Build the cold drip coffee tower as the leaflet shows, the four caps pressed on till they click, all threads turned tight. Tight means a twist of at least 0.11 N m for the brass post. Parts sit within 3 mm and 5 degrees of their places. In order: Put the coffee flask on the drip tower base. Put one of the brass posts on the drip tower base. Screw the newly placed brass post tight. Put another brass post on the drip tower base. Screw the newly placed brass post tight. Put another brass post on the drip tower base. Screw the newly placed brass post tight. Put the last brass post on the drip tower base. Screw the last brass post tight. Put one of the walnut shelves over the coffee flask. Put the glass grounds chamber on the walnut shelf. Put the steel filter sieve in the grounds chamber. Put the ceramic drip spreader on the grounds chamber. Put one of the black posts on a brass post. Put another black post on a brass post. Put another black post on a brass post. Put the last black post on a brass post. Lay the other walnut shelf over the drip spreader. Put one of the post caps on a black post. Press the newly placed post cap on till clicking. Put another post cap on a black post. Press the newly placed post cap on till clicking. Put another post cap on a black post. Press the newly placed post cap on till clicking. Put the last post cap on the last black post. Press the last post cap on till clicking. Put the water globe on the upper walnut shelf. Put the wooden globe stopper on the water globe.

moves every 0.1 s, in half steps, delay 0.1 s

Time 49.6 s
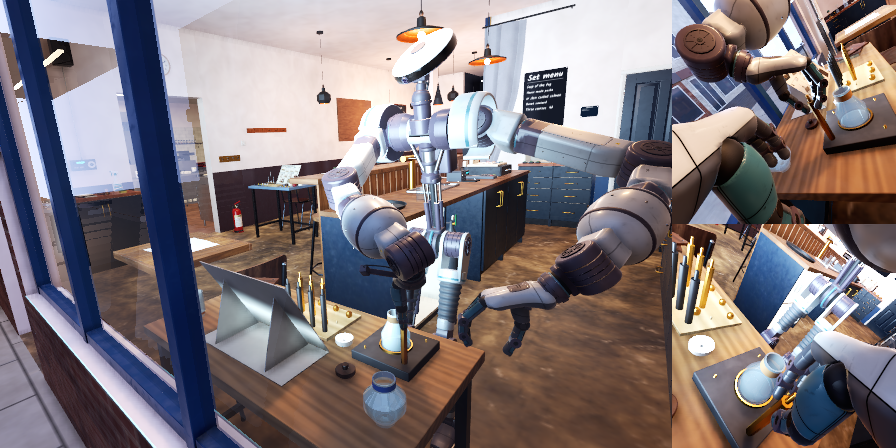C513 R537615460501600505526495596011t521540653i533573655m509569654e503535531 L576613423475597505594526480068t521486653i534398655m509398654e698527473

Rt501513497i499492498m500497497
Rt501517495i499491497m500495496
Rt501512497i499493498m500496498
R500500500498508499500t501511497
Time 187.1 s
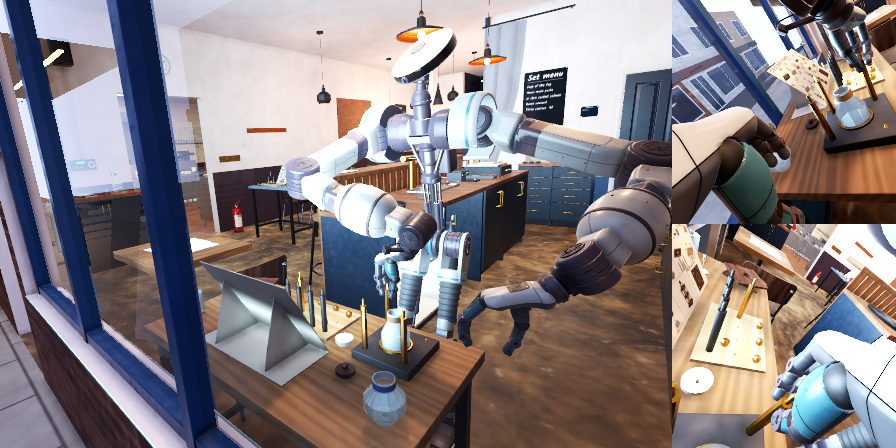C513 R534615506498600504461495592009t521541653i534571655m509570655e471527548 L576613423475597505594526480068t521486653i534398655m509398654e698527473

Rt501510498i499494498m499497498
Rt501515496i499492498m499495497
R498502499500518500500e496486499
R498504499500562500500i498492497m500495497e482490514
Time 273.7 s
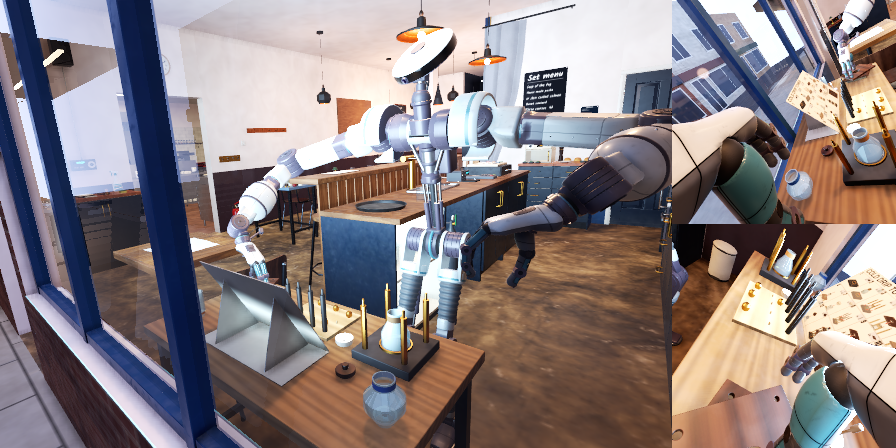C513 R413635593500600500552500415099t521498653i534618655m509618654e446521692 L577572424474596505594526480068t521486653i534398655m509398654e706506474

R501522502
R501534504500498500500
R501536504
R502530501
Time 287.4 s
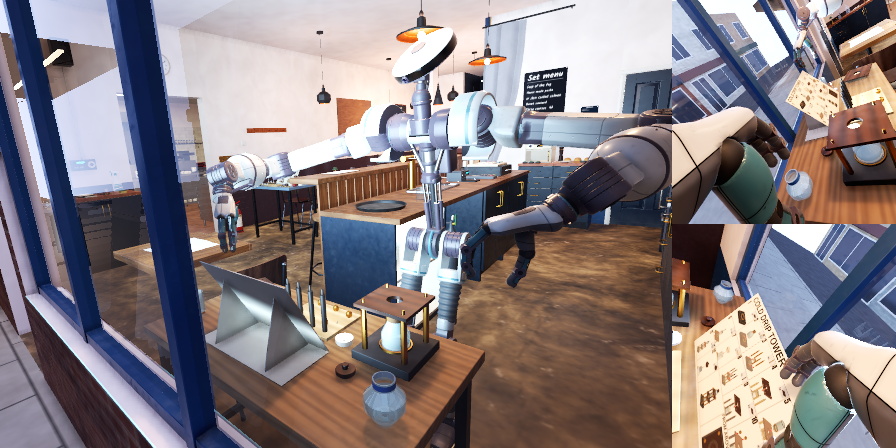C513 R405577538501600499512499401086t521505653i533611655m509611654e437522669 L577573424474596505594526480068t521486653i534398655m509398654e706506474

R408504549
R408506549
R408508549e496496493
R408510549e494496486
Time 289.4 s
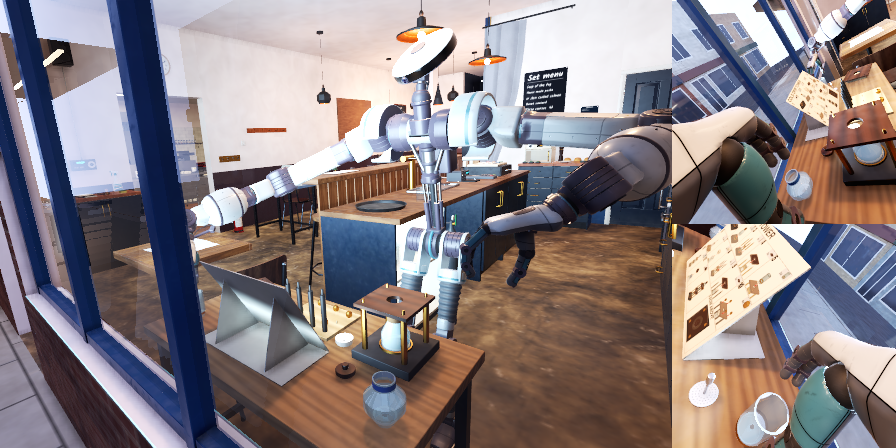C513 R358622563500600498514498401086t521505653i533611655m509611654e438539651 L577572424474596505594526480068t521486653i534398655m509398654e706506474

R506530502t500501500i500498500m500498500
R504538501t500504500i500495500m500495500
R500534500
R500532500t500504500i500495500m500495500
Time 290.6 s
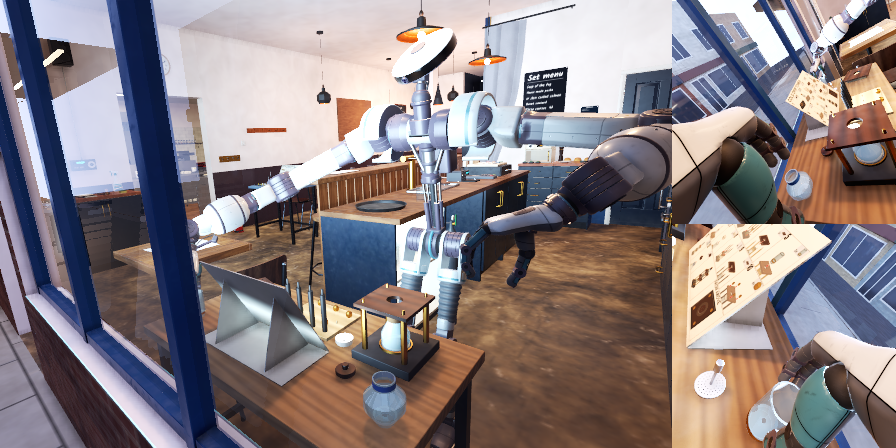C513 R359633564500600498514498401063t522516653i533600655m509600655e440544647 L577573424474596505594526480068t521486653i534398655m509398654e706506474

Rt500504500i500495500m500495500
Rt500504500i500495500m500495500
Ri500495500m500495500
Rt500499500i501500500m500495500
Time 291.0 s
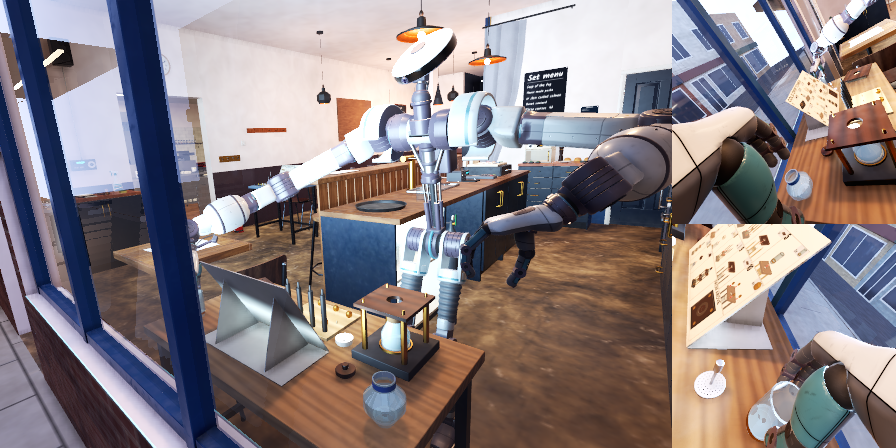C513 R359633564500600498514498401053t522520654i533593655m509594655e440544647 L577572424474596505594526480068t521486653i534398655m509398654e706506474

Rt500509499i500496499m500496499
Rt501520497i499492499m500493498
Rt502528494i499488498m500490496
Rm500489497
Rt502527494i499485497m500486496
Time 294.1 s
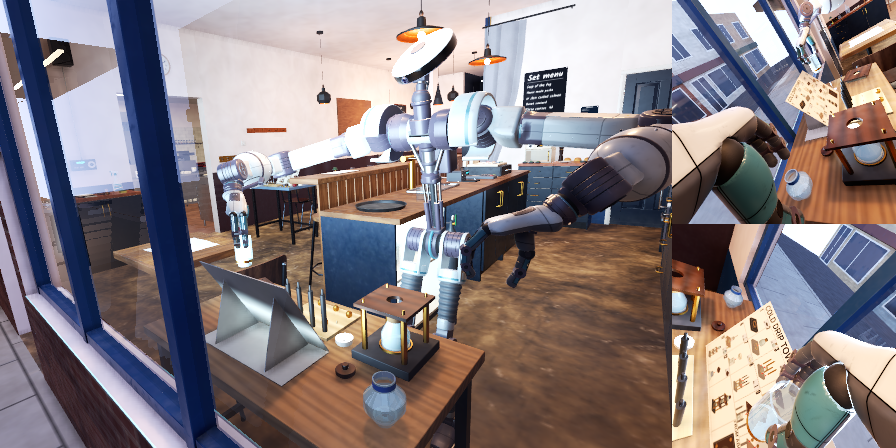C513 R419574536499600499515499401049t522522653i534592654m509592654e437520672 L577573424474596505594526480068t521486653i534398655m509398654e706506474

R595484458
R597486456e492508469
R597488456
R597494456
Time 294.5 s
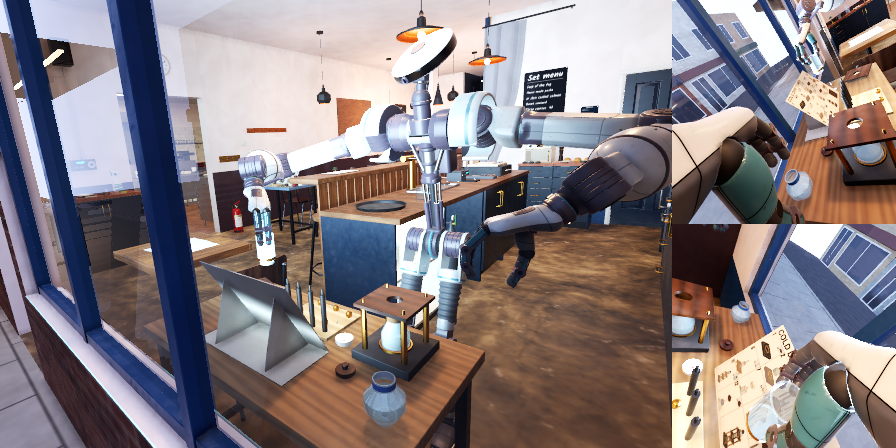C513 R440571527500600499516499401049t522522653i534592654m509592654e436522667 L577573424474596505594526480068t521486653i534398655m509398654e706506474

R597496456498498499500
R597498456
R597500456
R597504456e499526435
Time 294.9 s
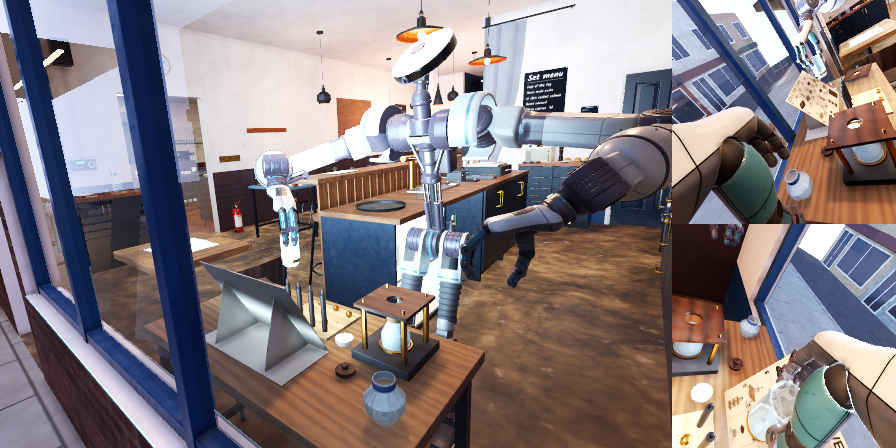C513 R461571517500600498517498401049t522522653i534592654m509592654e435528656 L577572424474597505594526480068t521486653i534398655m509398654e706506474

R597506456e500526432
R597506456
R597510458501498498500
R597510458
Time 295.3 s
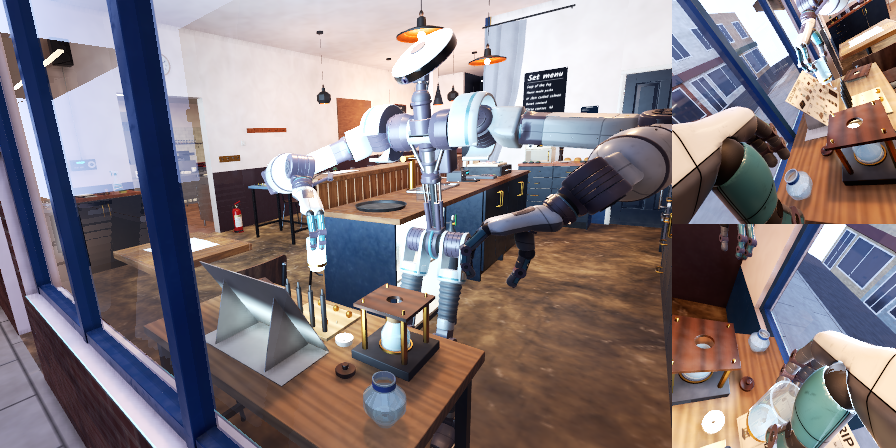C513 R483572507500600498517498401049t522522653i534592654m509592654e435534641 L577573424474597505594526480068t521486653i534398655m509398654e706506474

R597512456
R597510456
R597510456e524530413
R597510458498498501500e528526412
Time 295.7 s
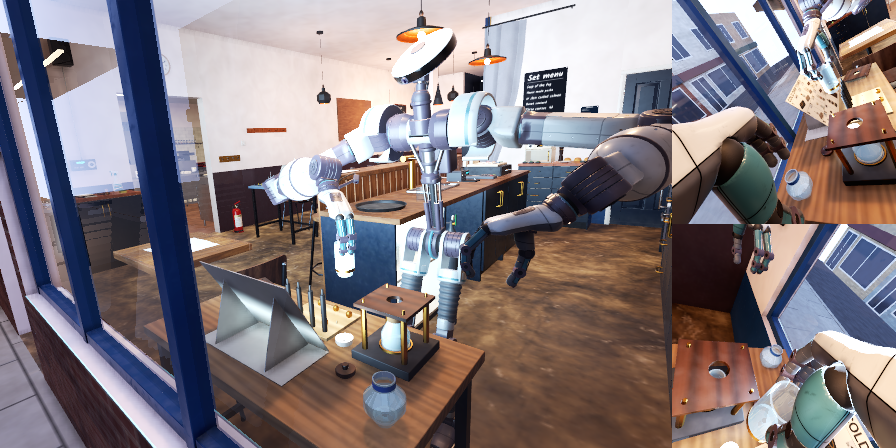C513 R504575498501600499517499402049t522522653i534592654m509592654e439542623 L577573424474597505594526480068t521486653i534398655m509398654e706506474

R597510458e535528412
R597510458
R592510459
R576514467
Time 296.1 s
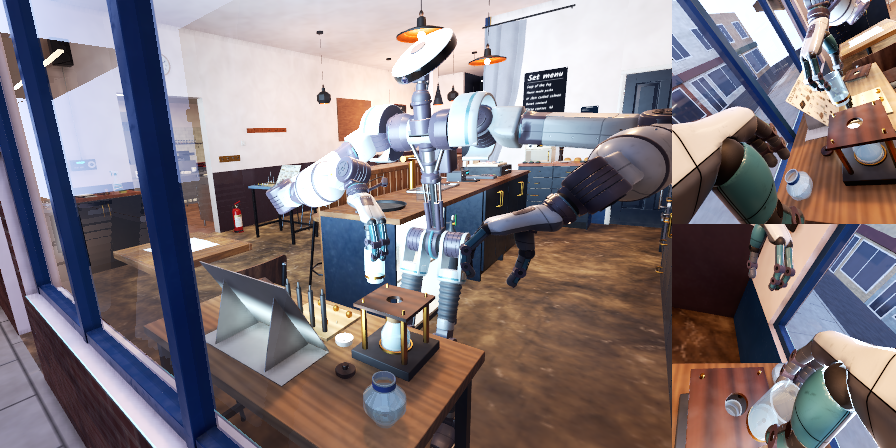C513 R525577488500600498518498402049t522522653i534592654m509592654e446549603 L577572424474597505594526480068t521486653i534398655m509398654e706506474

R554520476500498500500
R530526488
R514526496
R504526499
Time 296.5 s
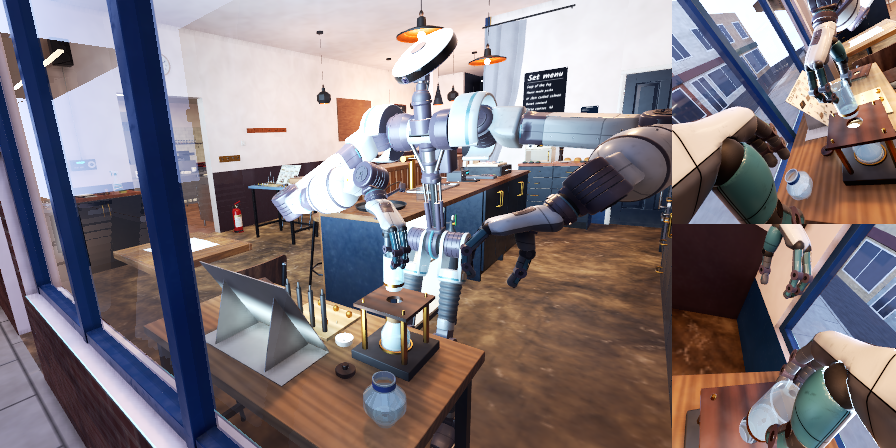C513 R535582484500600499519499402049t522522653i534592654m509592654e453554593 L577573424474596505594526480068t521486653i534398655m509398654e706506474

R500526500t503526494
R500516500
hold
R500498500
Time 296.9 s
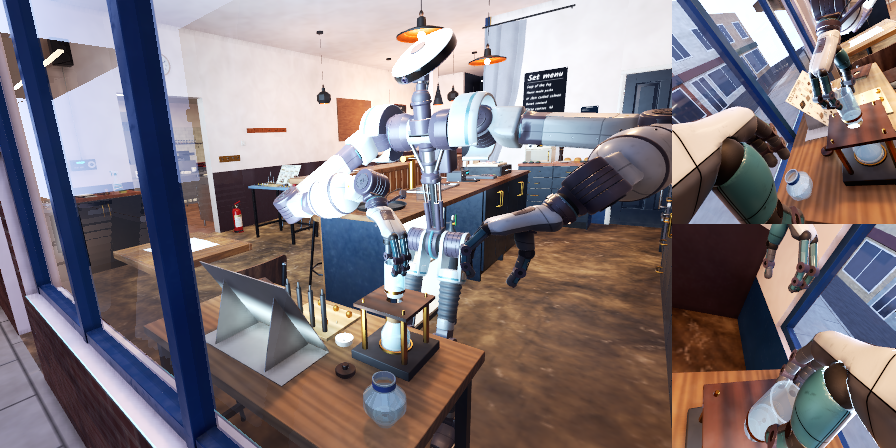C513 R535586483500600498519498402049t523522653i534592654m509592654e454557594 L577572424474596505594526480068t521486653i534398655m509398654e706506474

hold
hold
R498506499
R498512499
R498512499
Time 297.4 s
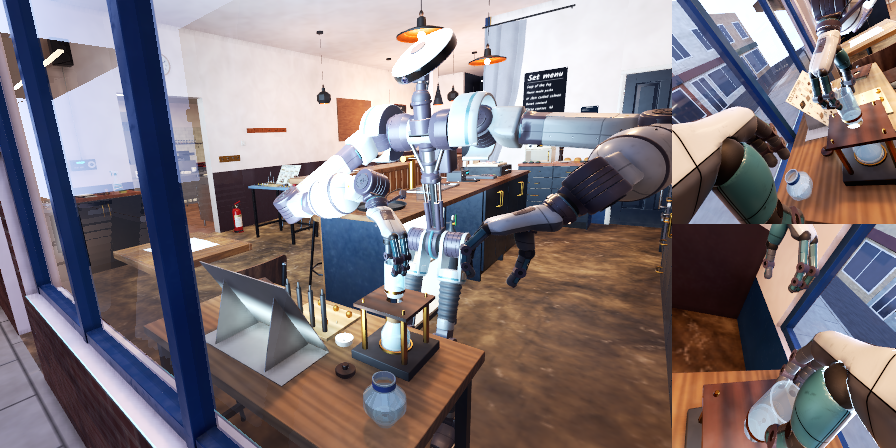C513 R535587483500600498519498402049t523522653i534592654m509592654e454557594 L577572424474596505594526480068t521486653i534398655m509398654e706506474

R498508499
R500508500e498498501
R500508500
R500508500
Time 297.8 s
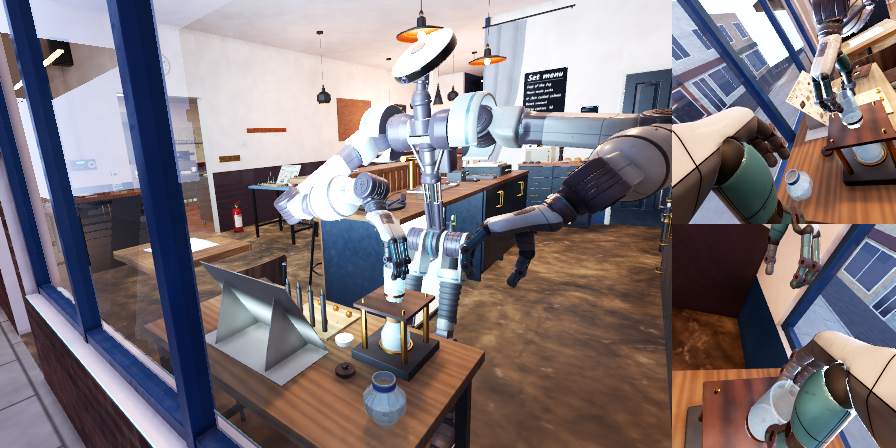C513 R535589483500600498519498402049t523522653i534592654m509592654e454557595 L577573424474596505594526480068t521486653i534398655m509398654e706506474

R500508500
hold
hold
hold
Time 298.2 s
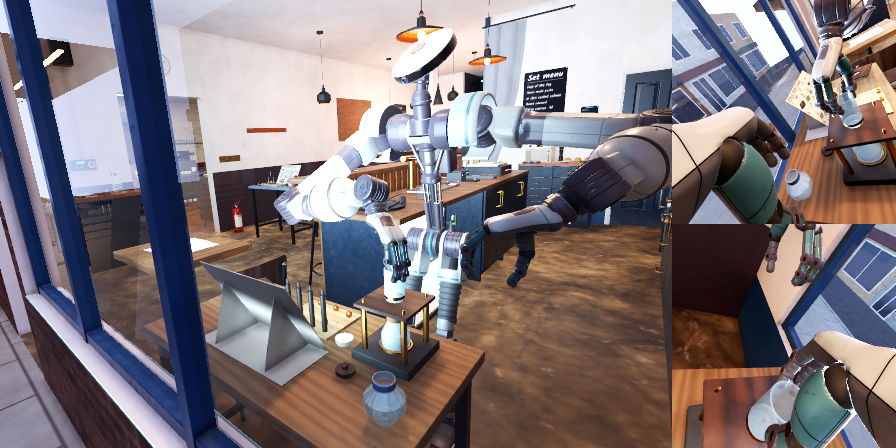C513 R535591483500600498519498402049t523522653i534592654m509592654e454558595 L577572424474596505594526480068t521486653i534398655m509398654e706506474

R501508502
R502516501t501520496i498489498m499490497
R500514500t500507499i499496499m500496499
Rt500499500i500501500m500501500
hold
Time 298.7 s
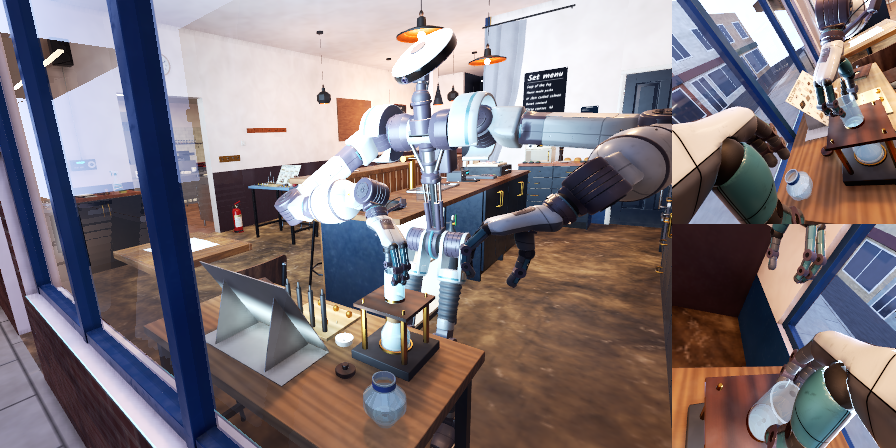C513 R535593483500600498519498402051t522521653i534592654m509592654e455559596 L577572424474596505594526480068t521486653i534398655m509398654e706506474

Ri500501500m500501500
Rt501500500i500501500m500501500
Rt500498500i500503500m500503500
Rt500494500i500507500m500508500
Rt499490500i500510500m500510500
Ri500509500m500509500
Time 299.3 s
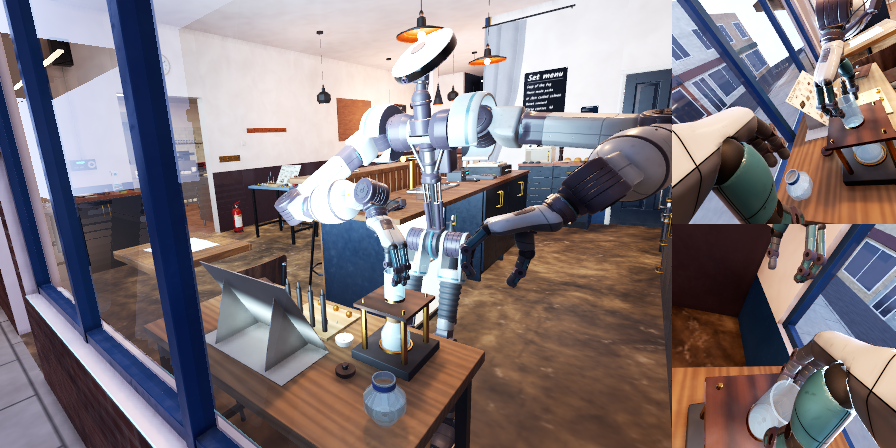C513 R535593483500600498519498402059t523517653i534597654m509597654e455559596 L577573424474596505594526480068t521486653i534398655m509398654e706506474

hold
Rt499499500
hold
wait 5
R500496500
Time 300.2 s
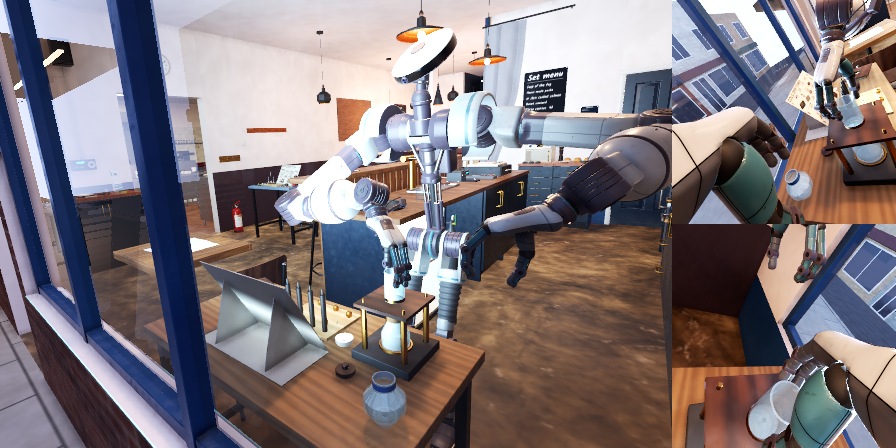C513 R535593483500600498519498402075t521510653i534606654m509606654e455559596 L577573424474596505594526480068t521486653i534398655m509398654e706506474

R500472500
R496448501
R481432509500502500500
R461432520t500503500i499498500m500498500
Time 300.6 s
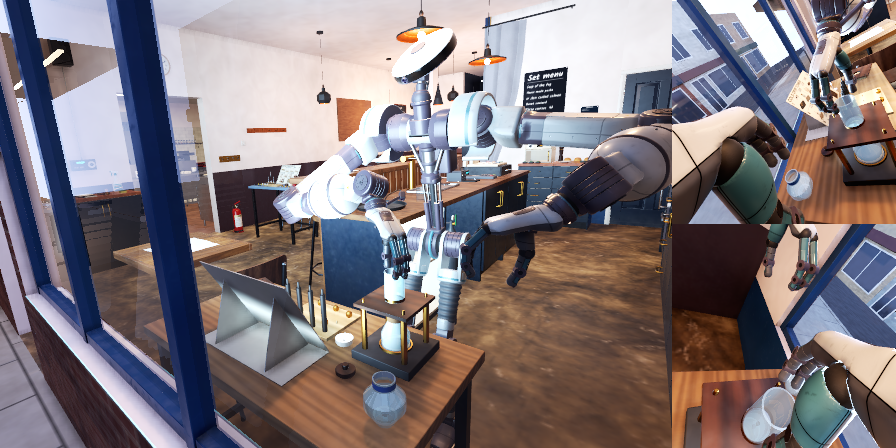C513 R534585484500600498519498402075t521510653i534606654m509606654e454557595 L577572424474596505594526480068t521486653i534398655m509398654e706506474

R437454534500502500500t500506500i499494500m500495500e458460546
R417480545t500509500i500491500m500492500
R407494551501504498500t500511500i500490500m500490500
R405498550t500511500i500489500m500489500
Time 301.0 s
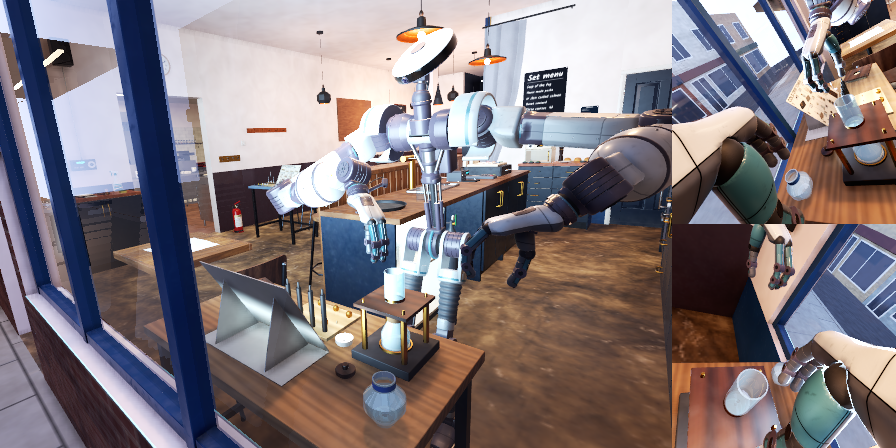C513 R520577492500600497517498401062t521517653i534598655m509600655e446549604 L577573424474596505594526480068t521486653i534398655m509398654e706506474

R408500549500502500500t500510500i500489500m500489500
R408500547500504500500t500509500i500495500m500495500
R408500547t500502500i500496500m500495500e477462591
R406500549502504501500t500502500e479458590
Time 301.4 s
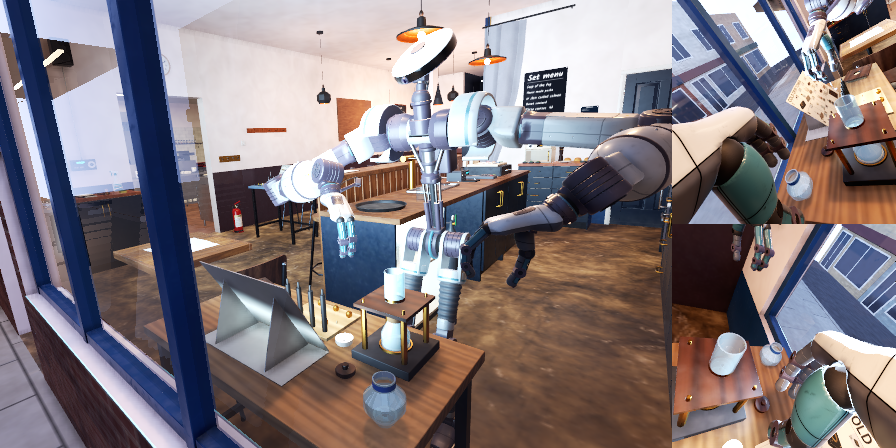C513 R499577503501600497514497401039t521529653i534588655m509589655e439544626 L577573424474596505594527480068t521486653i534398655m509398654e706506474

R406500549
R408504549500502500500t501509498i500495499m500496498
R406506549500504500500t500502500i500499500m500499500
R406508549500504500500t500504500i500498500m500498500
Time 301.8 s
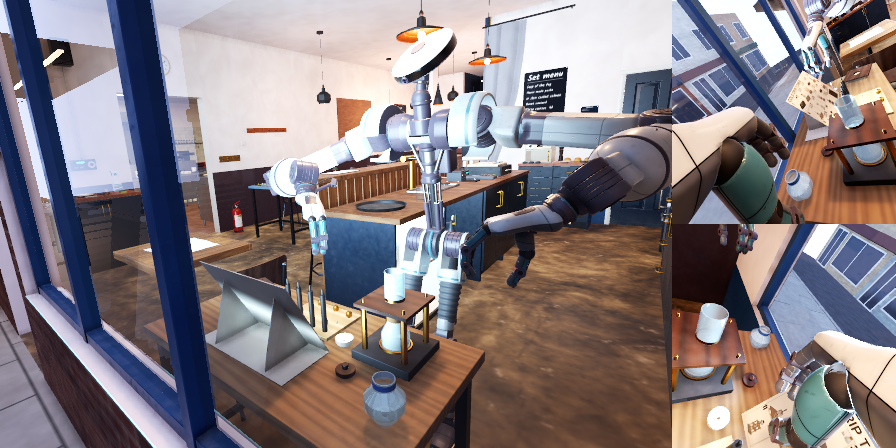C513 R479577514500600497512497401030t522533652i534584654m509584654e436536646 L577573424474596505594526480068t521486653i534398655m509398654e706506474

R408512549500504500500t499497501i500502501m500501501
R408514549i500501500
R410518548500502500500e505464564
R408520547500504500500t500499500m500501500
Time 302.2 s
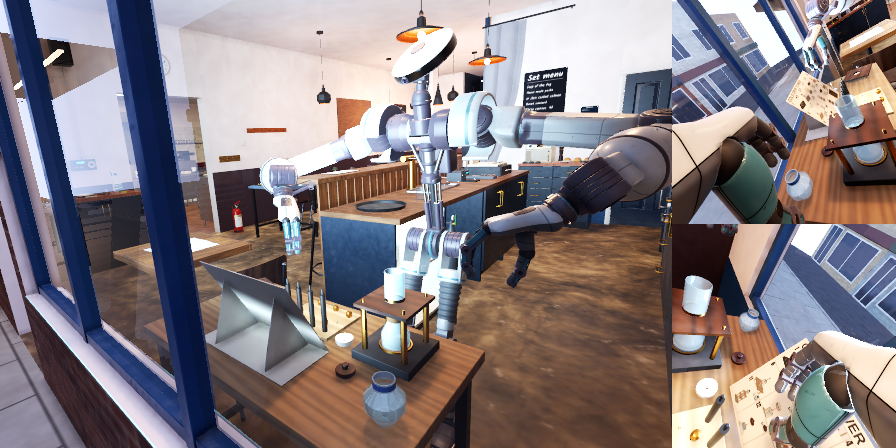C513 R459580524500600497510497401032t521531653i534585655m509585654e437529663 L577573424474596505594527480068t521486653i534398655m509398654e706506474

R408524547500504500500
R412528548500504500500
R412530546
R411530546499502502500
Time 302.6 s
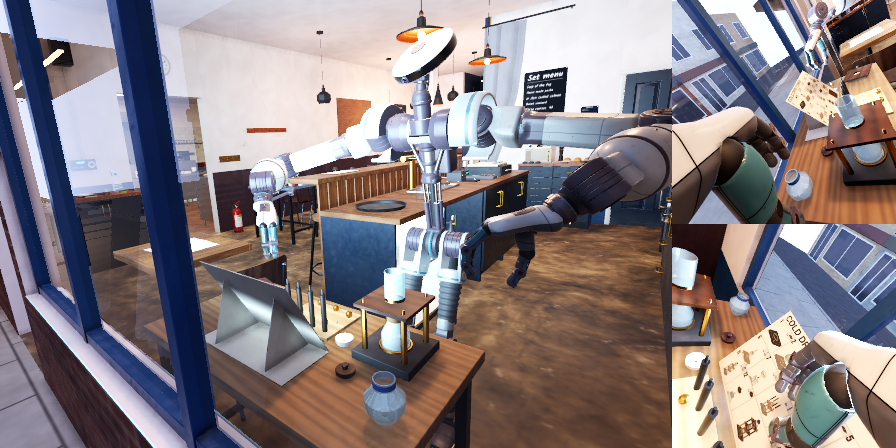C513 R439585535501600496507496400033t521531653i534585654m509585654e439523675 L577573424474596505594526480068t521486653i534398655m509398654e706506474

R412532546500504500500
R412534546500504500500
R412536546
R412534546499504502500e504492516
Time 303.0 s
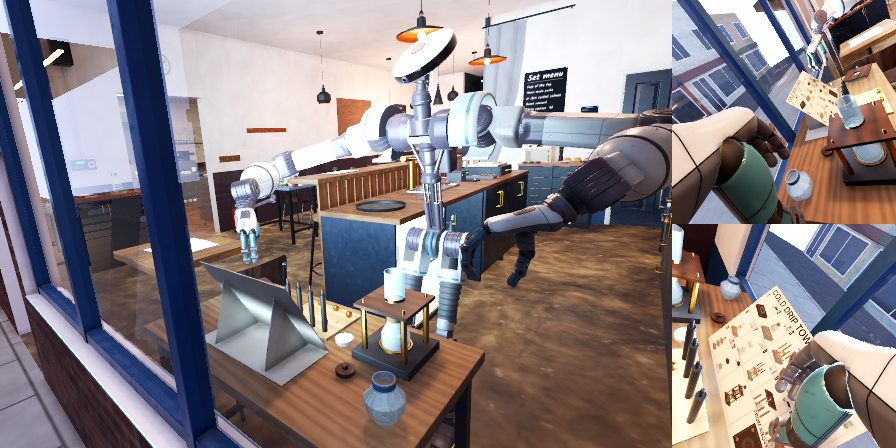C513 R420593545501600496505496400033t521531653i534585654m509585654e441521681 L577572424474596505594526480068t521486653i534398655m509398654e706506474

R412534546e503494511
R412536546500504500500e503502505
R412538546e502508501
R417546543499502502500
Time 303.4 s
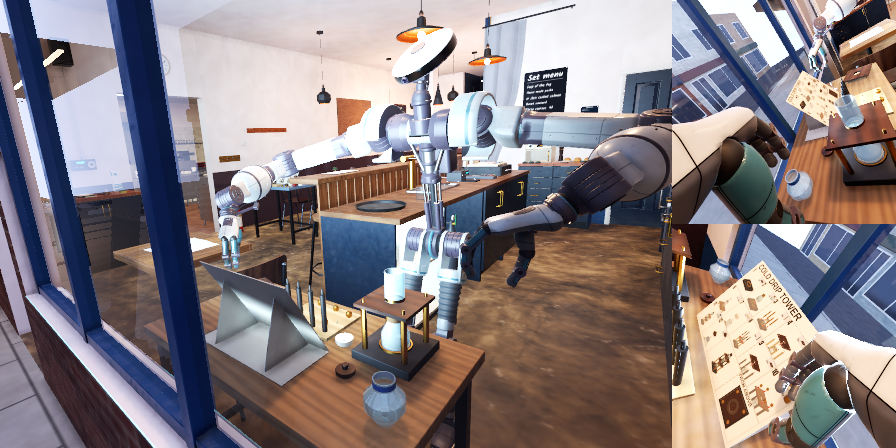C513 R398601557501600495503495400033t521531653i534585654m509585654e442521683 L577572424474596505594526480068t521486653i534398655m509398654e706506474

R430562537499502502500
R444576528
R466588518502502501500
R483588510
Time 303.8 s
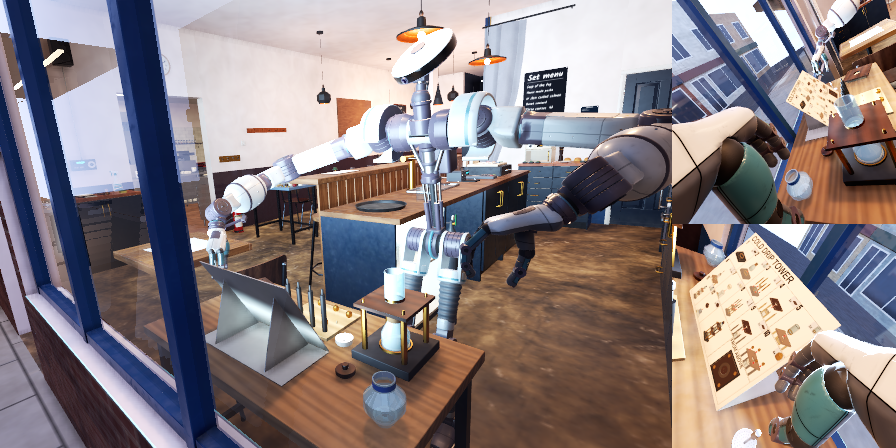C513 R386615563501600495502495400034t521531653i534585654m509585654e442526681 L577572424474596505594526480068t521486653i534398655m509398654e706506474

R495572503
R500550500
R500522500e500504494
hold
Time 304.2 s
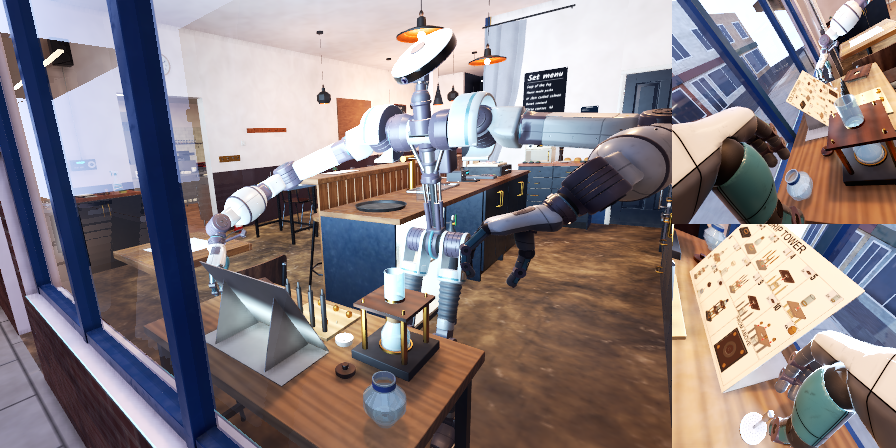C513 R385629564501600496501496400034t521531653i534585654m509585654e443534676 L577572424474596505594526480068t521486653i534398655m509398654e706506474

R500500500
hold
hold
hold
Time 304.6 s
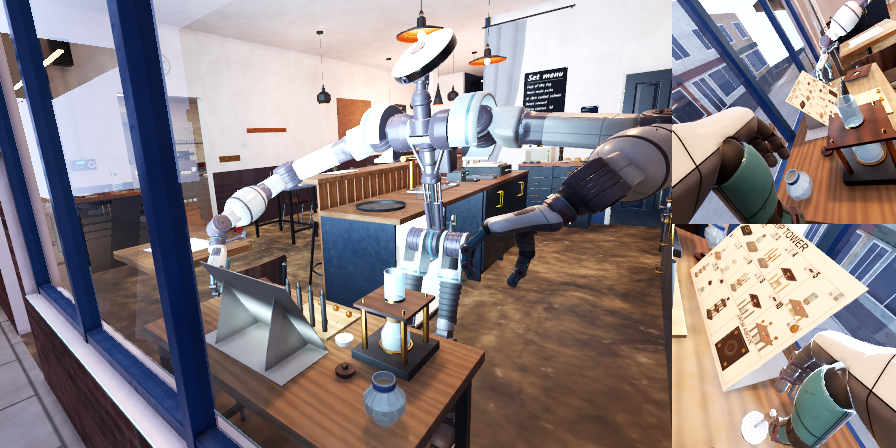C513 R385629564500600496501496400034t521531653i534585654m509585654e443534676 L577573424474596505594526480068t521486653i534398655m509398654e706506474

R500498500
hold
R499498498
hold
R500500500
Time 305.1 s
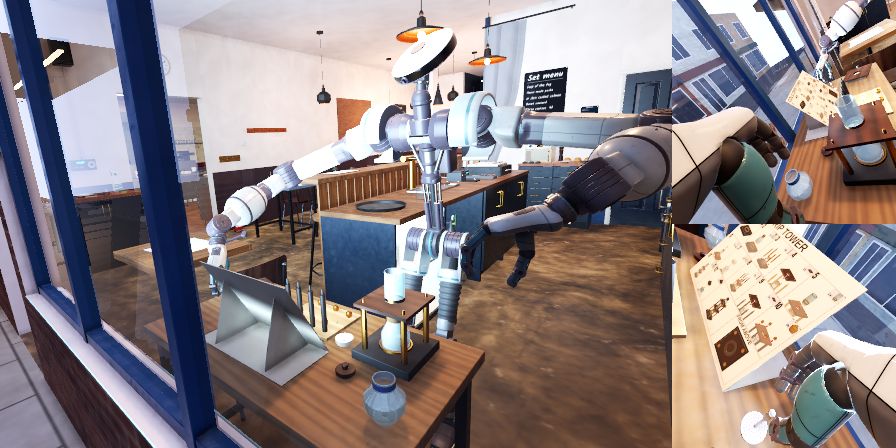C513 R385629564500600496501496400034t521531653i534585654m509585654e443534676 L577572424474596505594526480068t521486653i534398655m509398654e706506474

hold
R501510502
R503528503
R505540504t500504500i500497500m500497500
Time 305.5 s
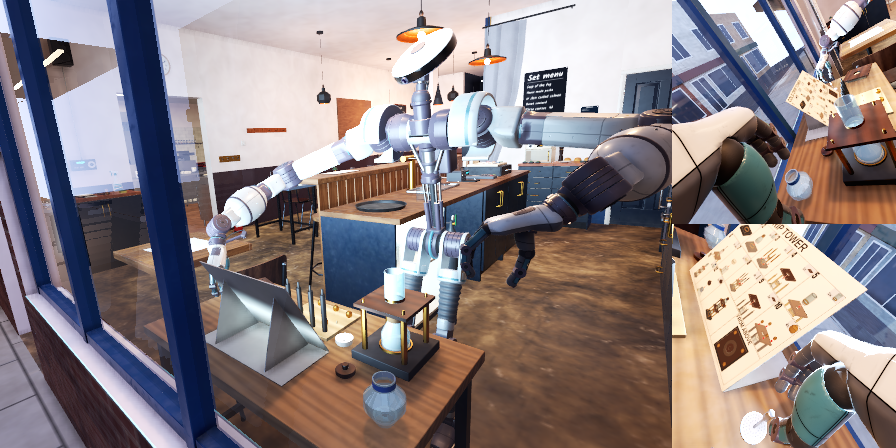C513 R385629564500600496501496400034t521531653i534585654m509585654e443534676 L577572424474596505594526480068t521486653i534398655m509398654e706506474

R501538502t500505500i500496500m500495500
R500526500t500505500i500496500m500495500
Rt500504500i500496500m500496500
Ri500499500m500499500
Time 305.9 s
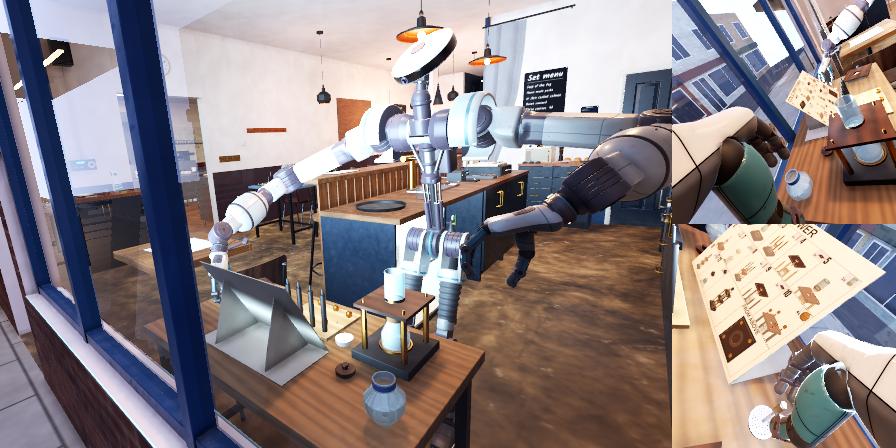C513 R386637564500600496501496400025t521535653i534581654m509581654e444538674 L577572424474596505594526480068t521486653i534398655m509398654e706506474

Rt499500500m500499500
R500502500t500503500i500497500m500496500
Rt500505500i500496500m500495500
Ri500496500m500495500
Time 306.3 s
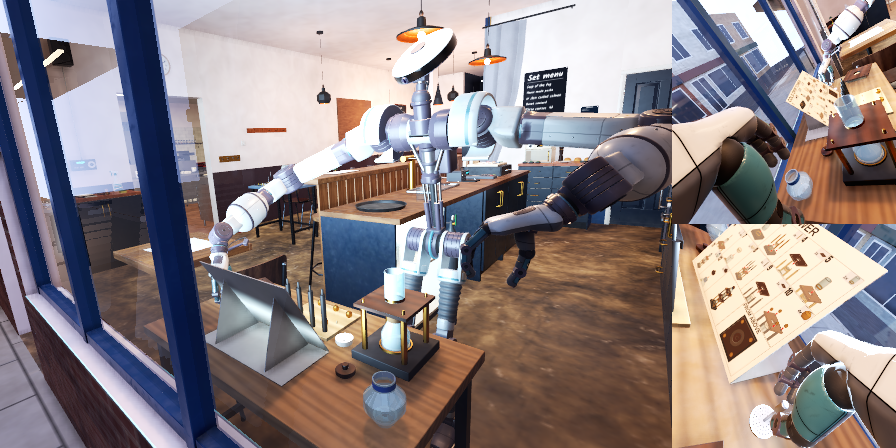C513 R386637564500600496501496400021t521537653i534579654m509578654e444538674 L577572424474596505594526480068t521486653i534398655m509398654e706506474

Rt500505500i500495500m500495500
Rt500504500m500495500
Rt500504500i500495500m500495500
Rt500505500i500495500m500495500
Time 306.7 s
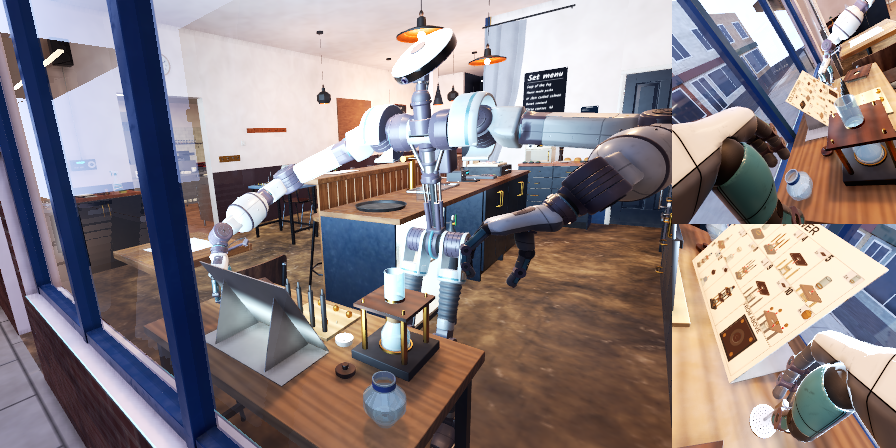C513 R386637564500600496501496400007t522544653i534573655m509571655e444538674 L577573424474596505594526480068t521486653i534398655m509398654e706506474

Rt500505500i500495500m500495500
Rt499500500i500495500m500495500
Rt500503499i499499499m500499499
Rt500507497i499498498m500499498
